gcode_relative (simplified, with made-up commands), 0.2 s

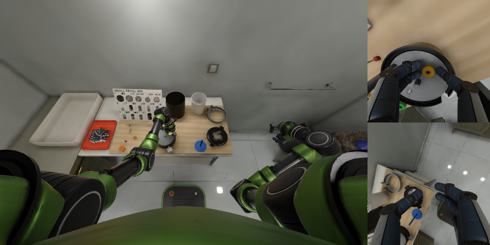R 404 -499 1216, 31 -15 -94, -87 -45 -22, 24, tips 0 -21 145, 12 20 146, -12 20 146. L 557 107 927, 4 6 -100, -62 -78 -7, 28, tips 0 23 145, 12 -22 146, -12 -22 146. Base. Head 0 58. Camera 103 -2 1822, 53 0 -85, 0 -100 0

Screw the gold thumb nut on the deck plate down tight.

T1 G91 G1 X0.0 Y0.0 Z0.0 A0.0 B0.0 C0.0 S24.6
T2 G91 G1 X0.6 Y0.5 Z0.1 A0.1 B-0.2 C23.6 S32.0
